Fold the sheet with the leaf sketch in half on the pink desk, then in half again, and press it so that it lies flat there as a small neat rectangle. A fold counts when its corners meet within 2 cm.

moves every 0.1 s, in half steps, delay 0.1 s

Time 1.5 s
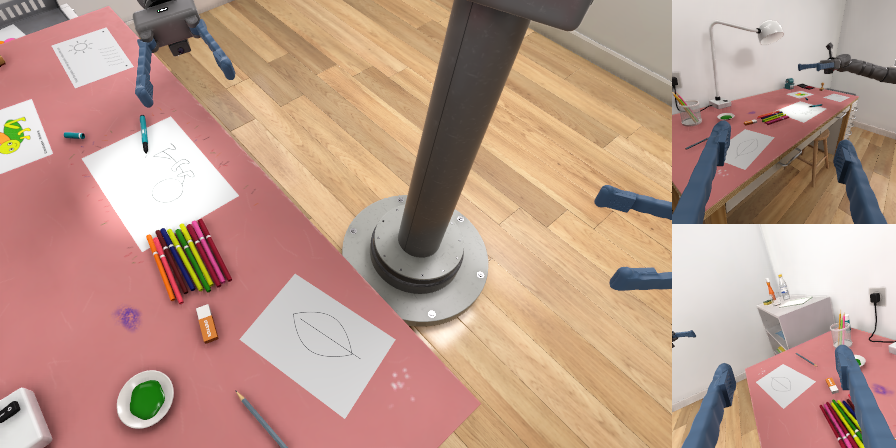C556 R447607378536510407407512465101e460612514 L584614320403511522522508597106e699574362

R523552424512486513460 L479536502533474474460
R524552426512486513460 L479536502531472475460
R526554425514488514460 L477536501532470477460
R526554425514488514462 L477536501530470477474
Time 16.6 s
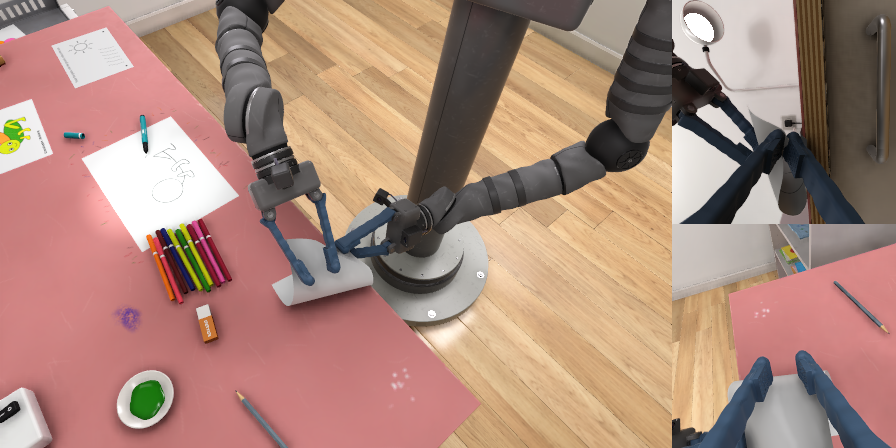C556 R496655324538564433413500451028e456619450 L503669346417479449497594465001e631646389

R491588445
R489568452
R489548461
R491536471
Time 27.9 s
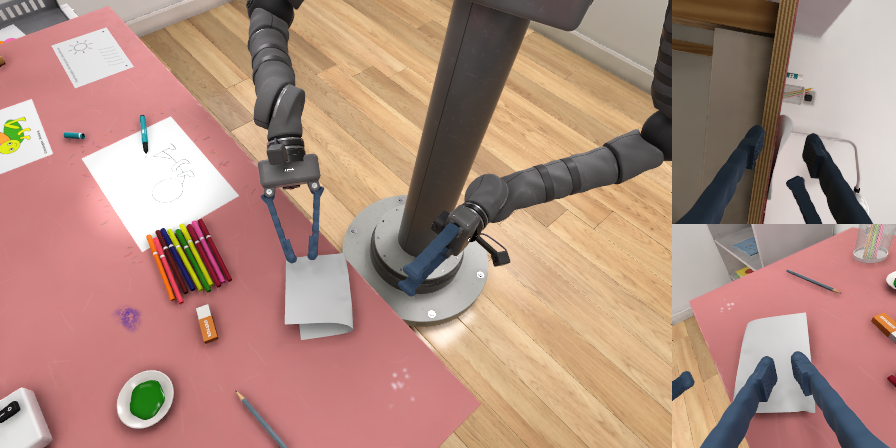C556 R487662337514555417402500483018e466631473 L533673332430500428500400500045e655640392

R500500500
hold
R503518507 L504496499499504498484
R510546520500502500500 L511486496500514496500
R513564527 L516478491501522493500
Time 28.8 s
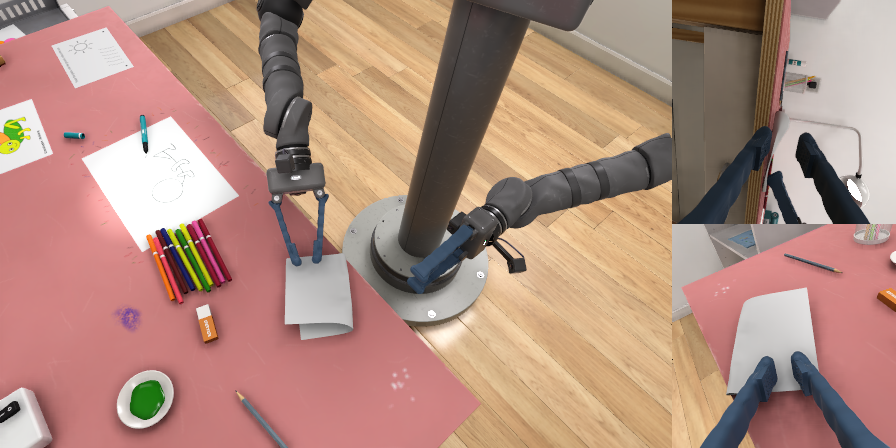C556 R489672340513554417401500484018e471634477 L537668331420504440495400500029e666631380

R505508485502478499500 L517472482501528493500
R503508475502466499500 L511474478501528493500
R503508471502460499500 L509478475501528493500
R500508472502458499500 L503480471501528493500
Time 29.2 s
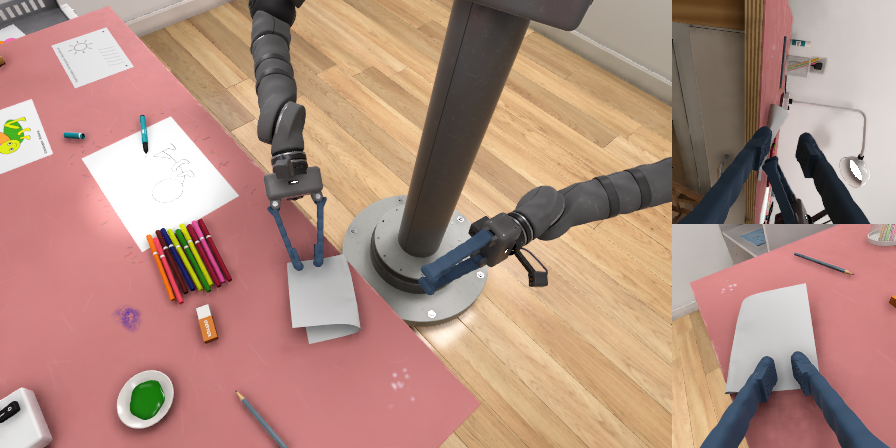C556 R490672338521554419403500475018e465630474 L539664328412508452491400500029e671624371

R498508473502456499500 L501486470501528491500
R497508471502456499500 L497490465501528491500
R499508470502456499500 L494494464501528491500
R501508470502456499500 L492496464501528493500
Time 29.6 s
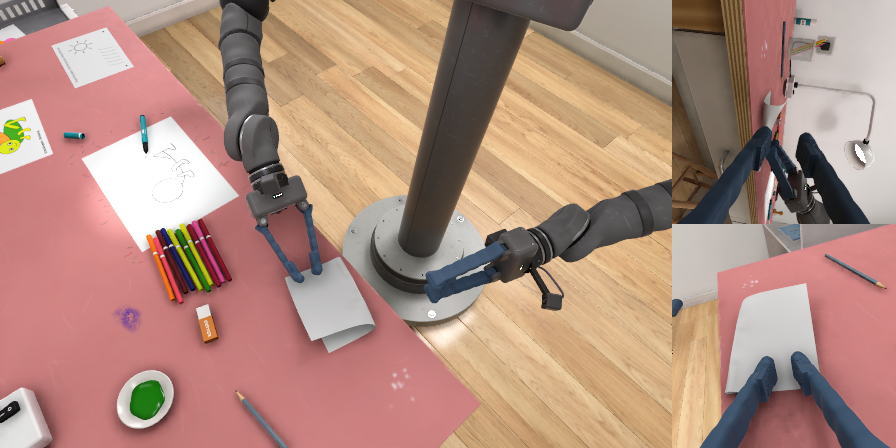C556 R489672333543554428414500449018e453619459 L540661323406513469486401501029e672611355

R503508471502456499500 L488498466503528492500
R503508471500454500500 L488498466503528492500
R504508473500454500500 L486500465503528490500
R502508473500456500500 L486502465503528490500
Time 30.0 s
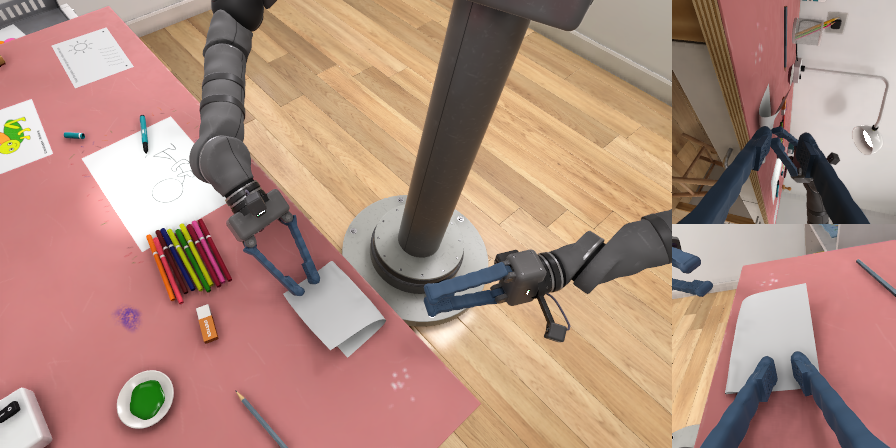C556 R489672328558554439427500431018e454616449 L538661317403516483483401503029e668603345

R501510471503456501500 L483502468503528490500
R501508476503464501500 L481502469503528490500
L479504470503528490500
R500490496501490502500 L478504472503528490500
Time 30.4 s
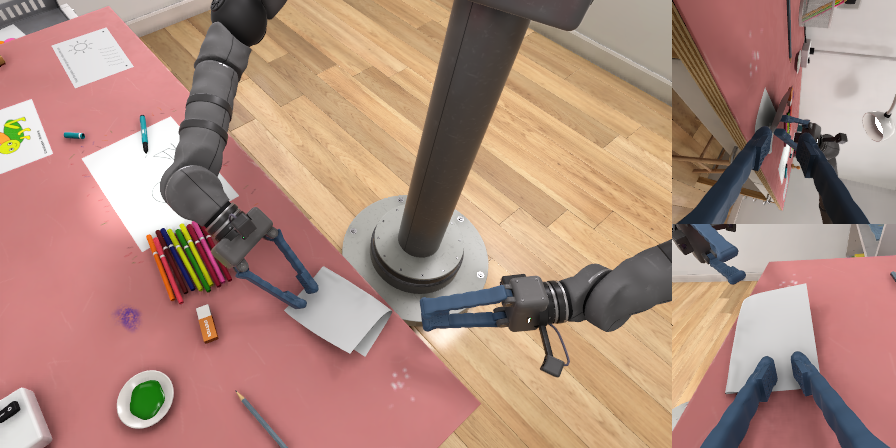C556 R490672323572554456448500414018e459610428 L535661311402522501478403505029e657592332

R500458500 L476506473503526490500e424464455
R506434500506502498500 L476506473501526491500e419466459
R516426498517510493500 L475506476501528491500e412472464
R535446497526516490500 L473506476501528491500e406478471
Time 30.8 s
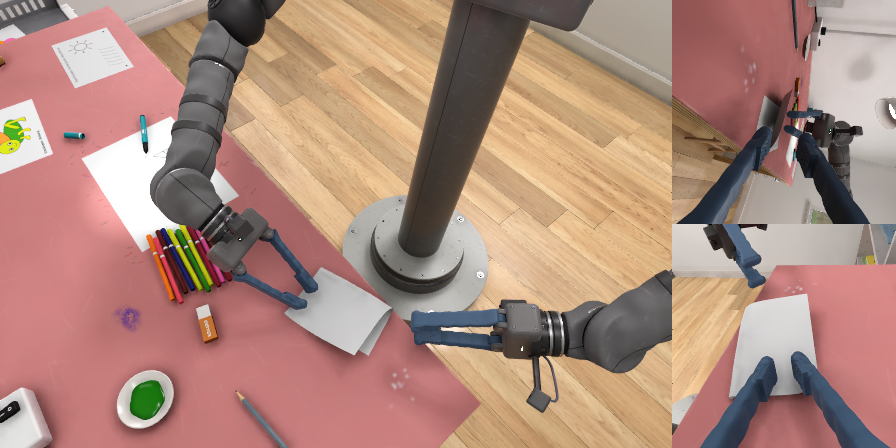C556 R490665323573555458449501414018e456607430 L531662306405526517475404508029e643586325

R552468494530520488500 L472508479501528491500e403486479
R566488493532520487500 L469508478501526493500
R572498492532520487500 L469508478501526493500
R574502492532520487500 L475508482501522493500
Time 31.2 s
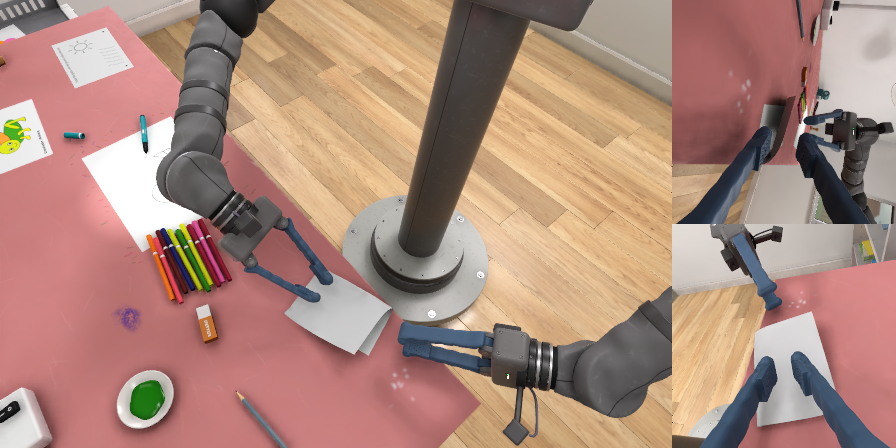C556 R497660322572557460442517421018e455606430 L527663303410530531472405511029e631585322

R574502492532522489500
R561502495527518491500
R539500495
hold
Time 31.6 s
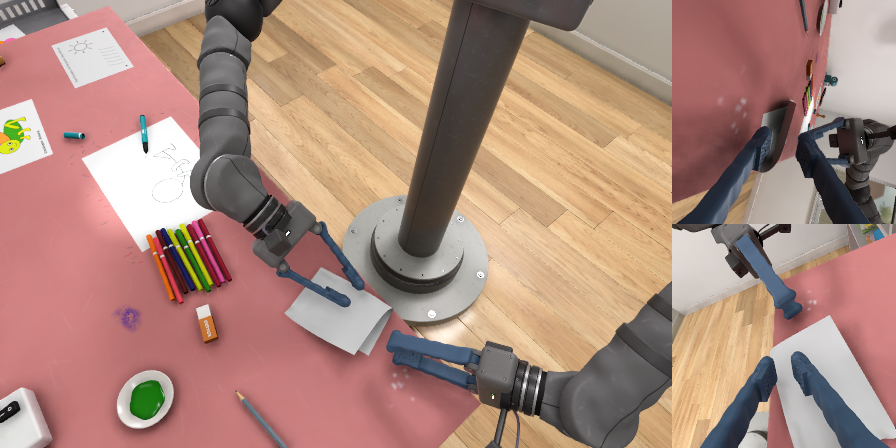C556 R509660321571559462434535433018e457607428 L524664301414532540471405514029e620587322

hold
hold
R499502498 L478508509
R499504496502502499500 L454516521500502500500
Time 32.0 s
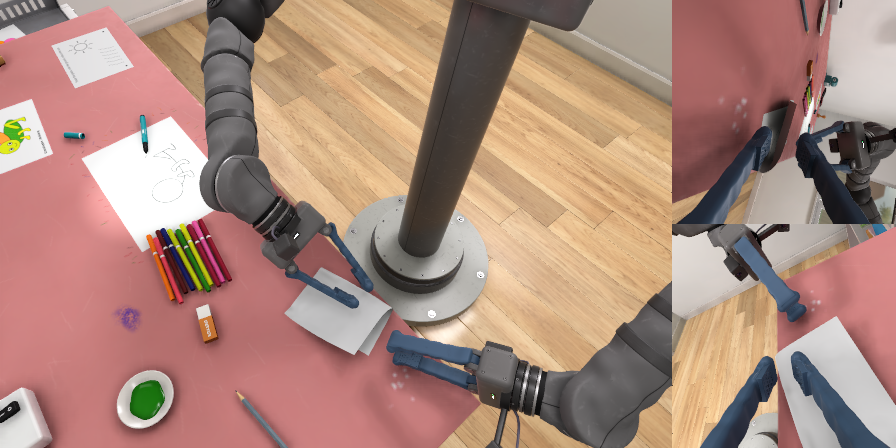C556 R512660320571560462434537435018e458607427 L524664301414533539470405514029e620587322

R500508496 L437518530
R501510497 L436516528
R504514499 L456518520
R504518499 L477522512
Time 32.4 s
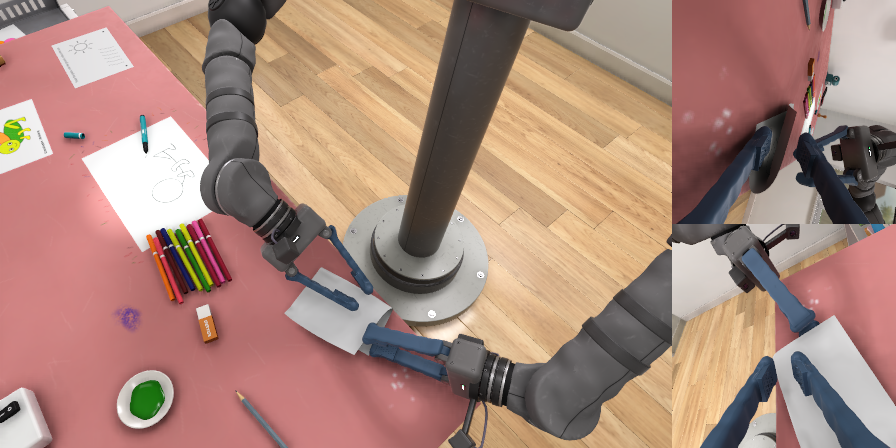C556 R512662320570560462433538436018e458607426 L514667305414532540471405514029e614590324

R504528499 L495518504
R504538500 L500510500
R504544500
R505544502
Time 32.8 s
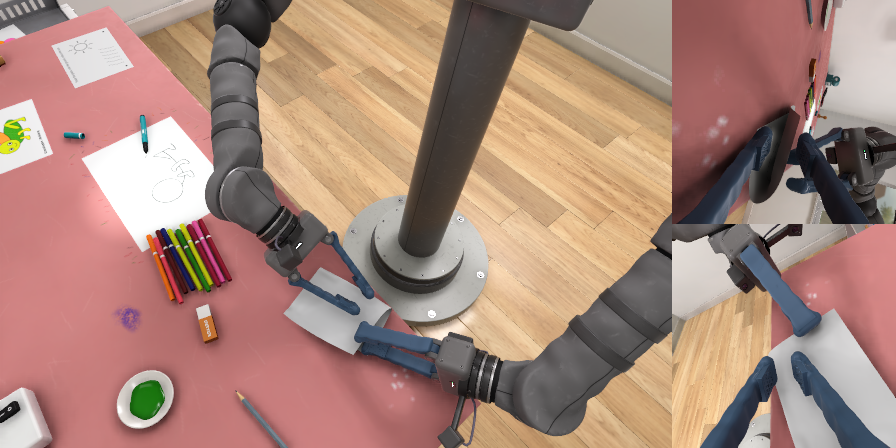C556 R512667320571560462433538436018e460609426 L512668306414532540471405514028e611592325

R509530507
R513516510
R512504508
R507504506500500500500
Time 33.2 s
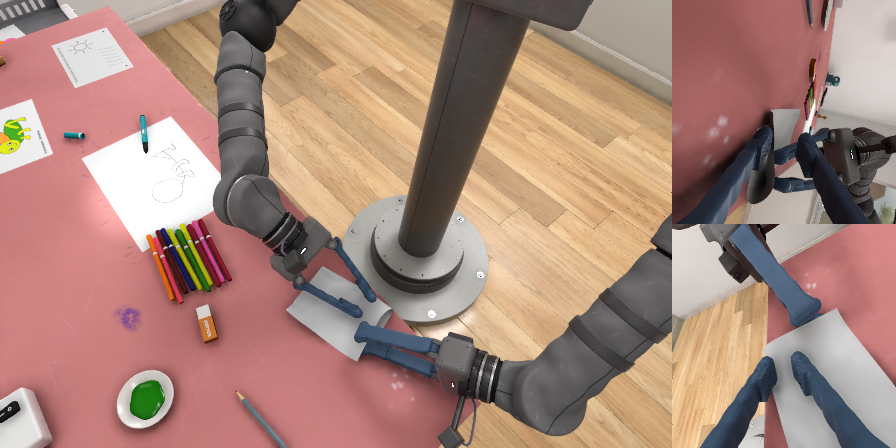C556 R514671321570560462433538436018e462612426 L512668306414532540471405514028e611592325

hold
hold
hold
R498478501499512503500
R499458498496524506500
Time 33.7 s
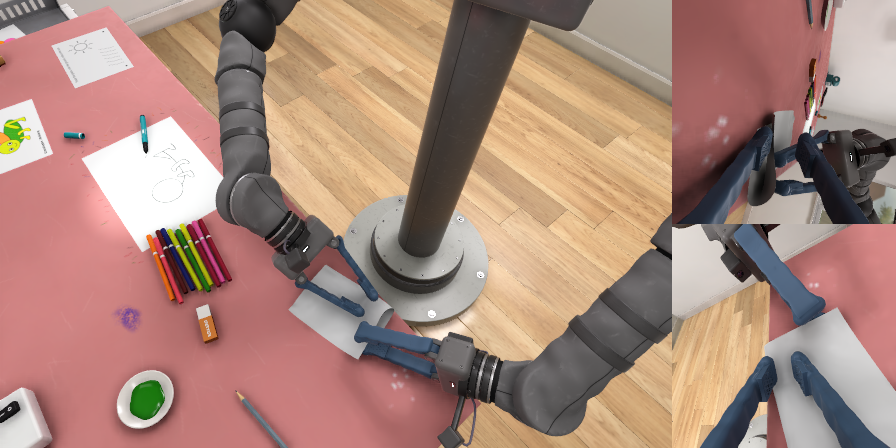C556 R515671321570560461432537436018e462612427 L512668306414532540471405514028e611592325

R503462490494534507500
R510486483495538504500
R514514477496536501500
R513526478498532501500
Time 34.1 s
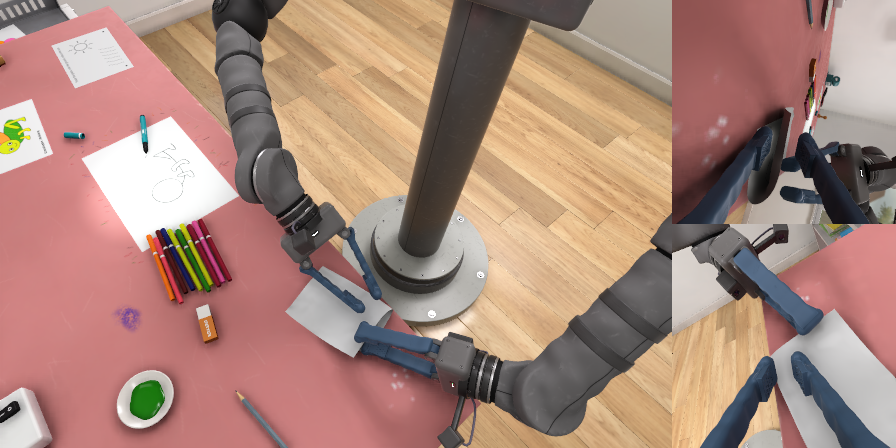C556 R515666319559561447421533449018e458612433 L512668306414532540471405514028e611592325

R510530483500522500500
R505526491
R504518500
R507510506
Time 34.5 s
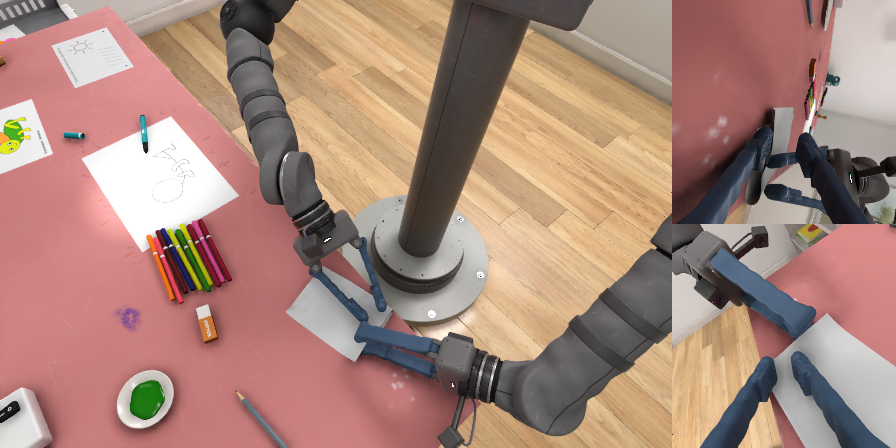C556 R517671317552561440415533459018e460616435 L512668306414532540471405514028e611592325

R511504511
R512504514
hold
hold
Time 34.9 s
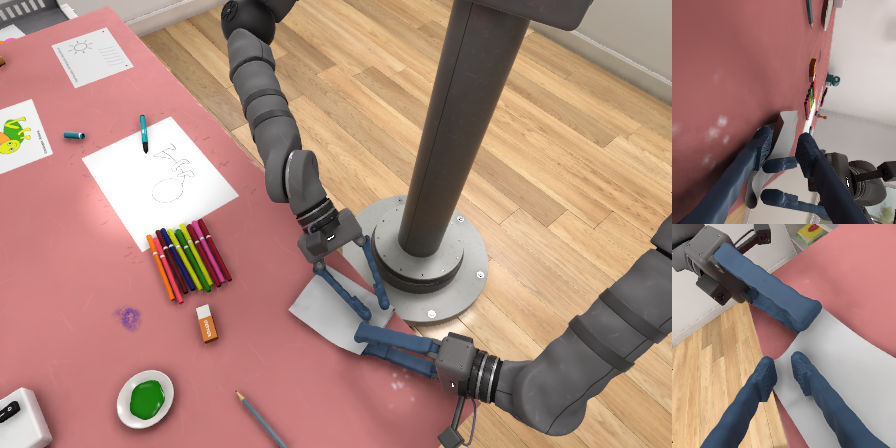C556 R519671319552561440415532459018e460617436 L512668306414532540471405514028e611592325

hold
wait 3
R500508504501494497500
R500508506503488497493
R500510511504482494500
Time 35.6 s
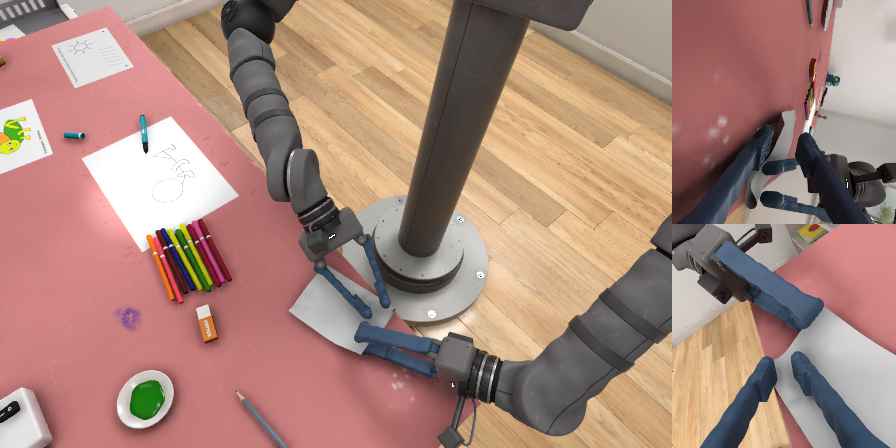C556 R519671319552561440415532458018e460617436 L512668306414532540471405514028e611592325

R501510513505480496500
R501510513505484496500
hold
hold
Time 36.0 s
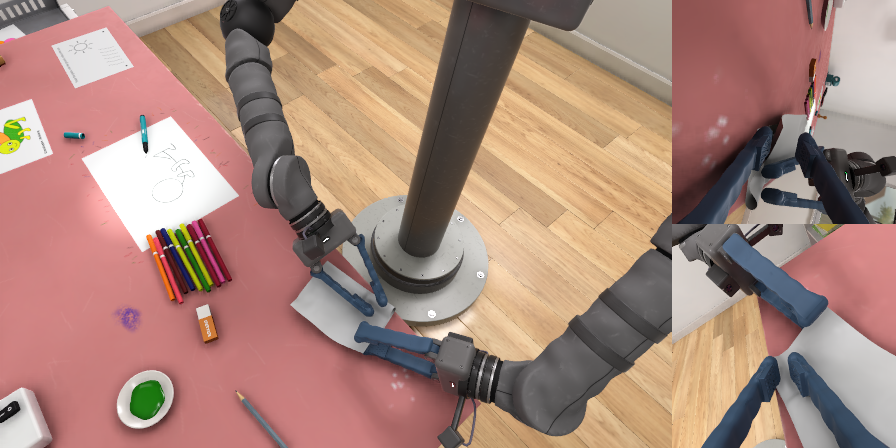C556 R519671320560560447421535450011e460615434 L512668306414532540471405514028e611592325

R501508504502498499500
hold
hold
hold
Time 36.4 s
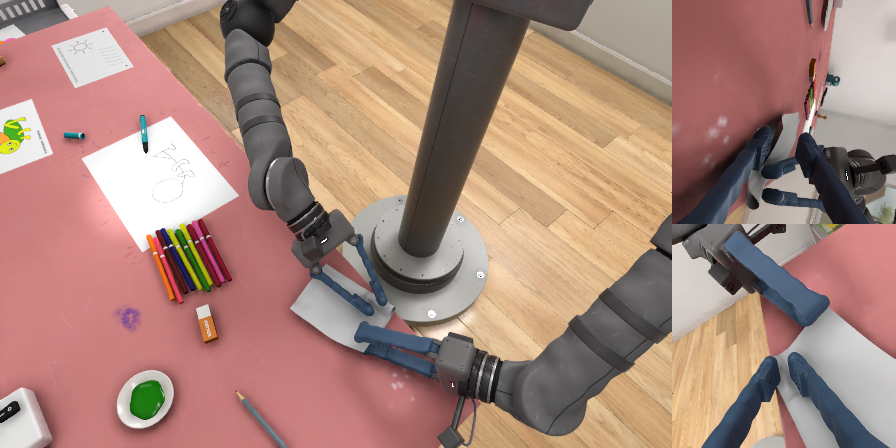C556 R519671320561560447421535449011e461615434 L512668306414532540471405514028e611592325

hold
R502508506494500513500
R502510506485500528500
R505512507478500537500
R504512505475500540500
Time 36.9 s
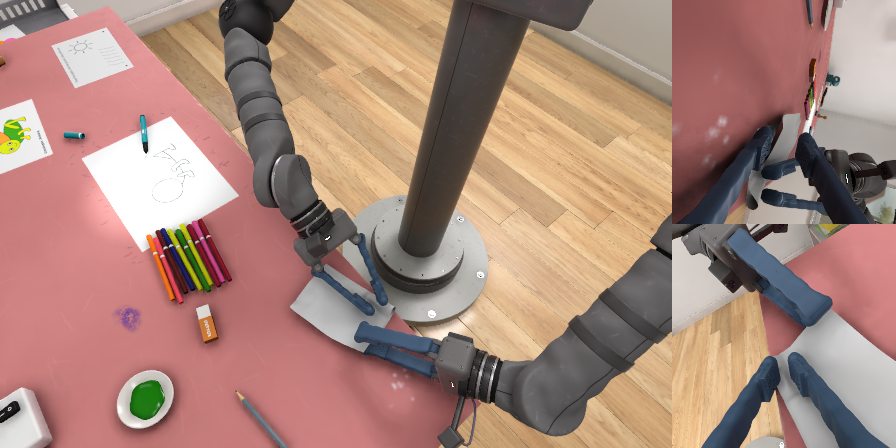C556 R519672320557561445419529448011e460615435 L512668306414532540471405514028e611592325

R504512505475500540500
R501510504476500538500
R501508504484500526500 L504500500
R499506503493500514500 L509492496
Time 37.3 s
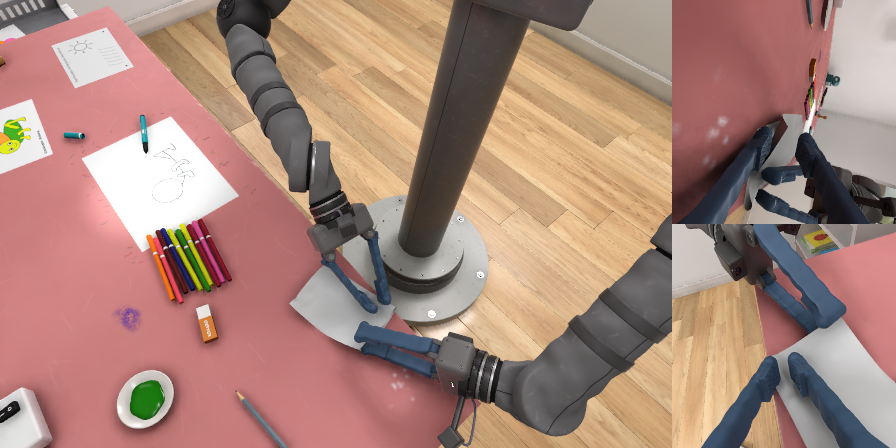C556 R520672321542564436416501446011e459616437 L512668306414532540471405514028e611592325

L529488486
R498502501501500502503 L550486475
R496474501502500499500 L565484469
R493446505505498496507 L565480469
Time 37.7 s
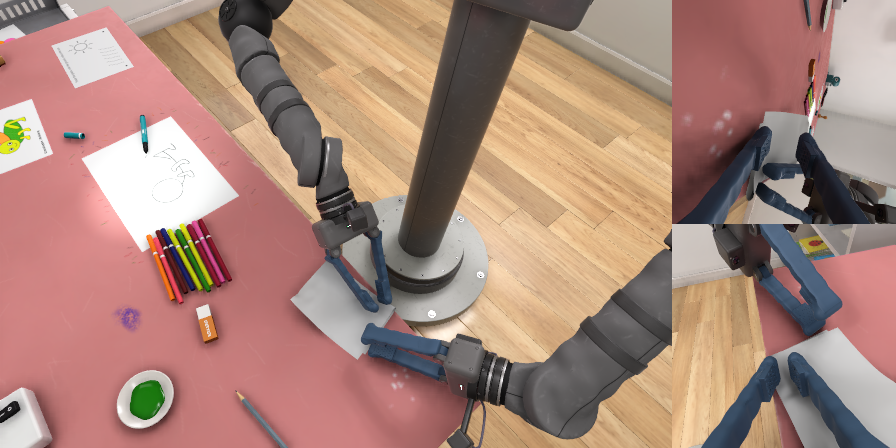C556 R520672321539564433416494446011e459617438 L516667304414533540470405514029e614590324

R481436512506486493500 L544482480
R471448518506474493500 L522488489
R473472518504476494500
hold
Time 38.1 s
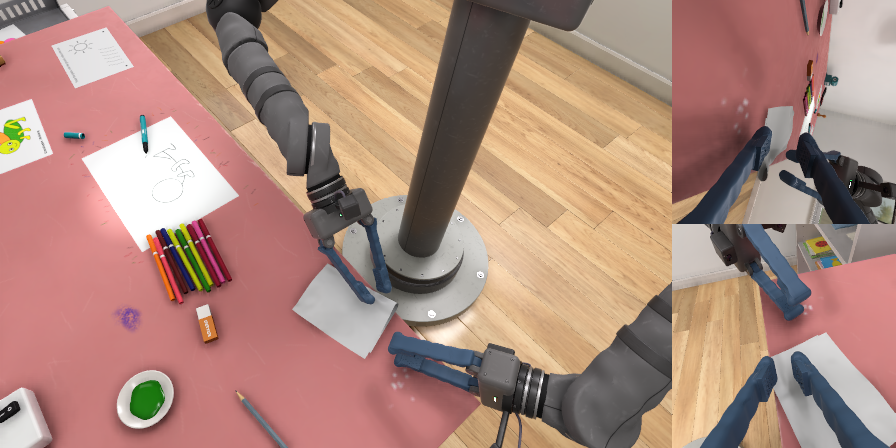C556 R517664323544565438419498441018e453610438 L525664300414533540471405514029e620587322

R497496503
hold
hold
hold
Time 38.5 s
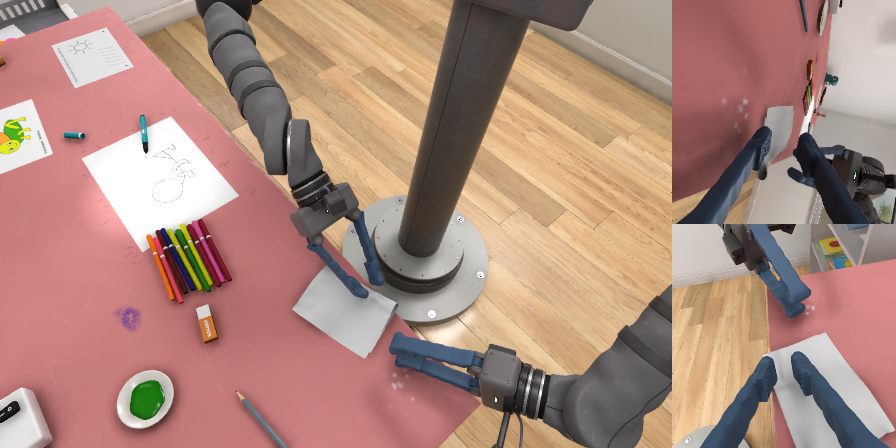C556 R515662324549564441423500436018e451607438 L525664300414533540471405514029e620587322

R491526499497494503500 L511498511499488503516
R485550500496490506500 L523494519499478507500
R488564503496486506500 L533490528499468509500
R495556504497488503500 L534488530497466510500
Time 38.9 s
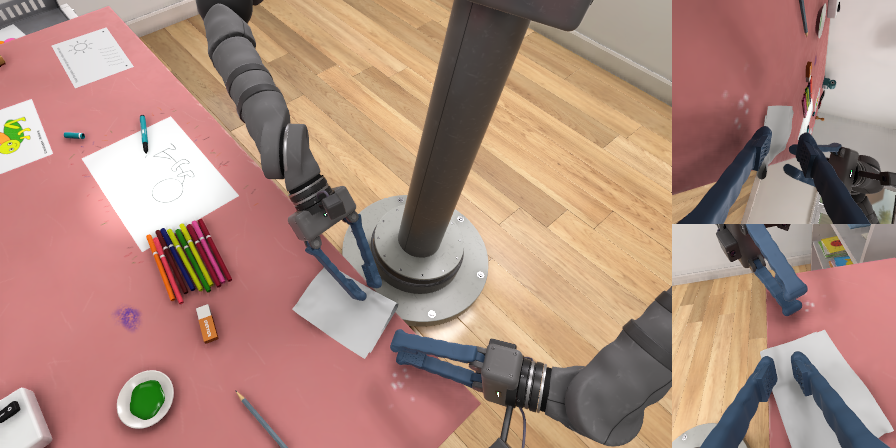C556 R514666324550564442425498434018e452608438 L526664301412531535471405513034e625585322

R499536503498492501500 L532490532499466509500
R501512502 L531492533497466510500
R498478501 L529494534500466511500
R489454500500498500500 L525496535498466512500
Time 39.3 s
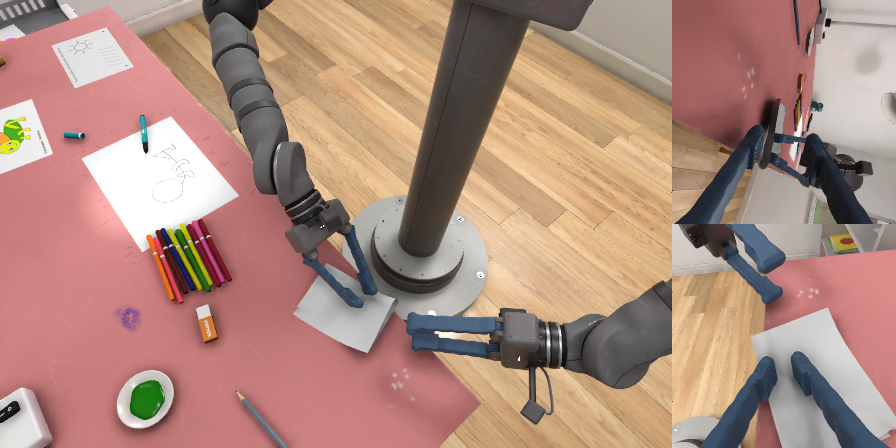C556 R513672324552564444429497430018e453610437 L532662307405527516474404508045e644584324

R464446497499492496500 L524498538498466512500
R436458498497484493500 L522500539497466510500e579560563
R412480497496480489500 L521502541497466510500
R403496496495476487500 L519502542497466510500
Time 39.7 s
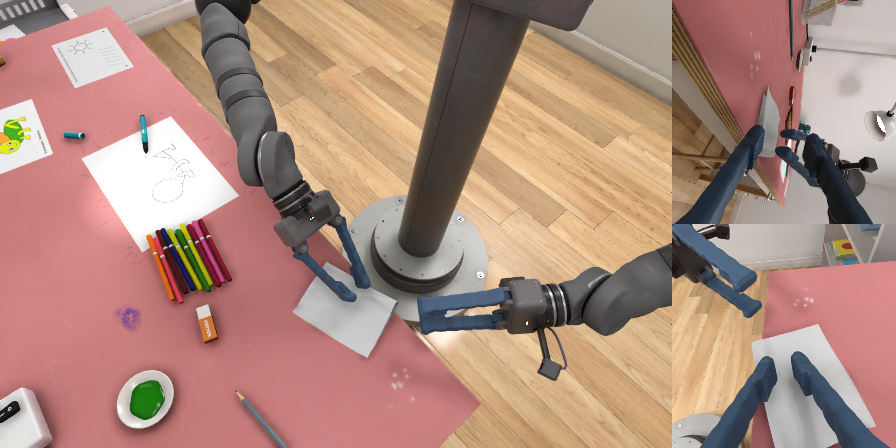C556 R509665324555563446431497427018e450606438 L535662313402521496479402504045e659592332

R410520495494476485500 L517504543498466512500
R428540497492476486500 L516506541498466512500
R457548500 L514508540497466510500
R478542500 L512510540497466510500
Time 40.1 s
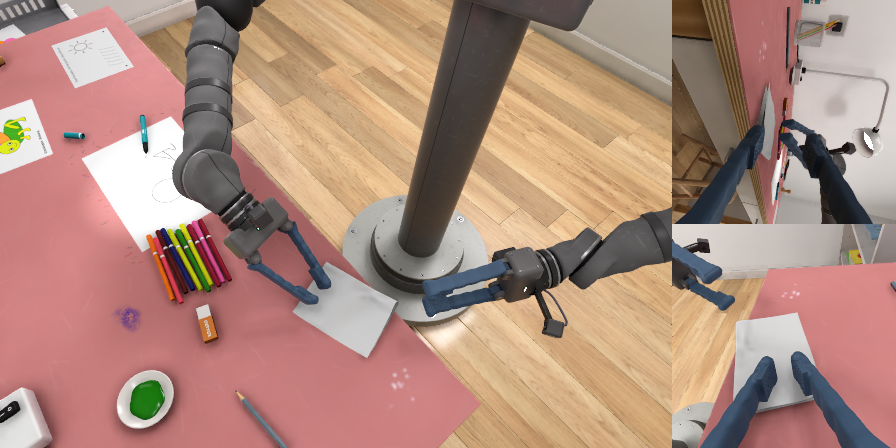C556 R493667323568556452442501418018e453607434 L538662320404515477484401501045e668603345

R494528500 L508514540497464510500
R499514503 L503520540497464510500
R504508516501506502500 L495524535497464510500
R510508530501514502500 L488528529497464510500
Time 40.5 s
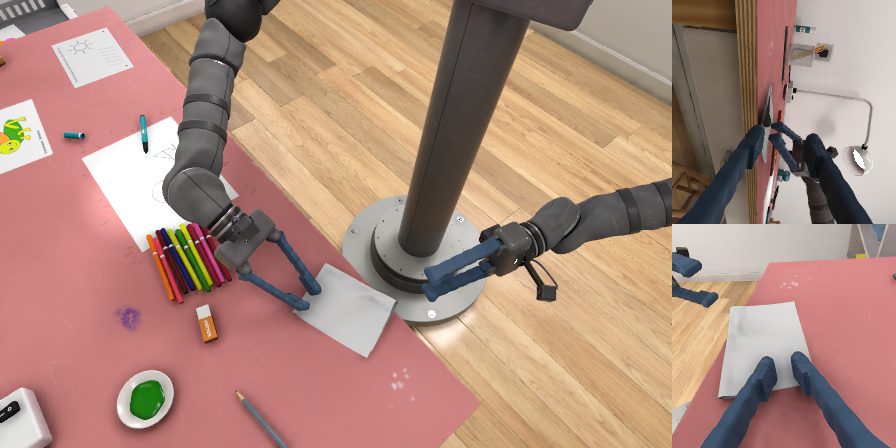C556 R491672323570554453445500417018e456609431 L540664327410509458490401500045e670615357

R513508544501520502500 L479530522497464510500
R516508550502522499500 L474532517497464510500
R518508549502522499500 L472532511497466510500
R517508547502520499500 L473532509499468509500
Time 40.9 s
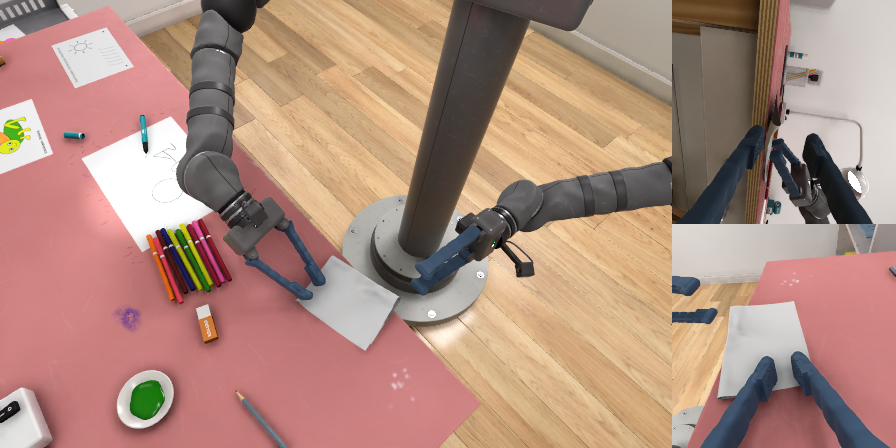C556 R493672329565554447437500422018e452611442 L537669331420504440496400500045e663628368

R514506535500514500500 L481522506499476507500
L489512504
hold
hold
